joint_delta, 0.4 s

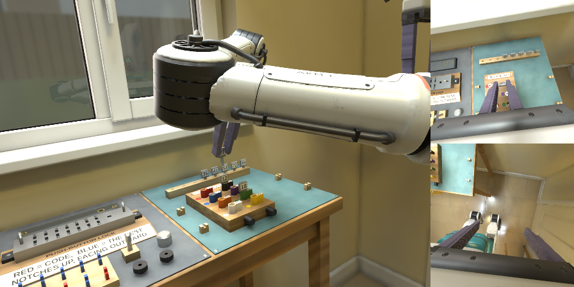R joints 143 47 -94 107 -43 111 -112, 304 -205 1145, 0 0 -100, 0 -100 0, 128. L joints 107 50 -90 104 -98 85 -126, 555 238 997, 46 0 -89, 1 -100 0, 23. Torso joints 279. Base. Camera -37 627 1174, 83 -52 -22, -55 -83 -9

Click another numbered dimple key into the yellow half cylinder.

R501499500499500501500500 L509593494734493519640477 T499 B500500500
